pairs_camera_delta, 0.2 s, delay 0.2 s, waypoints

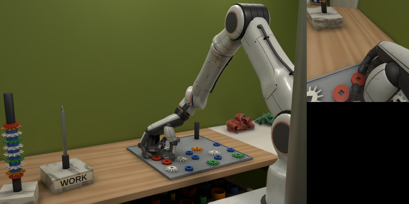R 12 226 1185, -9 98 -15, -95 -5 30, 18, tips 24 38 154, 24 94 156, 9 62 104, -14 57 93, -30 56 84. Base. Camera 448, -1 -98 -19

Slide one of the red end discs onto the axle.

position x=-1 y=-21 z=-3 rotation rx=+0.0 ry=+0.1 rz=+0.1 grip=-16 thumb thumb_x=+0 thumb_y=+3 thumb_z=-1 index index_x=+0 index_y=-4 index_z=-1 middle middle_x=+0 middle_y=+0 middle_z=-7 ring ring_x=+0 ring_y=+1 ring_z=-7 little little_x=+1 little_y=+1 little_z=-6 | base forward=-1 left=+1 turn_left=+0.0
